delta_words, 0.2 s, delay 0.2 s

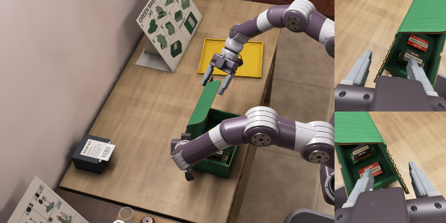R 77 1305 1269, -50 65 -57, -77 -3 64, 70. L -29 1302 1009, 3 65 76, 100 4 -7, 70. Base. Camera 1489, -6 75 66, 100 7 0

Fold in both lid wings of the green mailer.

R right 0 close 40 L away 1 close 48 B500500500
